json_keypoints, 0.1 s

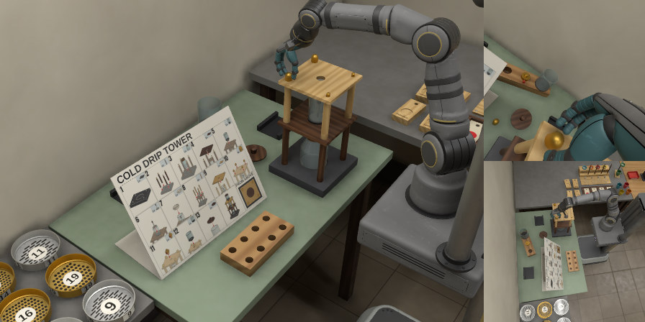R 543 -34 352, -16 5 -99, 94 -28 -17, 32, tips 12 17 104, 20 62 105, 5 61 105. Base. Camera -258 1199 1237, 48 -61 -63, -79 -61 -1
{"arm": {"points": [562.6, -40.0, 470.1, 518.9, -26.5, 356.2, 567.6, -40.9, 347.5], "thumb": [12.1, 17.3, 104.2], "index": [20.0, 61.7, 105.2], "middle": [4.9, 61.3, 105.1]}, "base": [0.0, 0.0, 0.000]}

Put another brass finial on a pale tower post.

{"arm": {"points": [563.0, -40.3, 500.2, 519.2, -26.9, 386.3, 568.3, -41.2, 377.6], "thumb": [12.2, 16.6, 104.2], "index": [19.9, 61.7, 105.2], "middle": [4.9, 61.3, 105.0]}, "base": [0.0, 0.1, 0.000]}
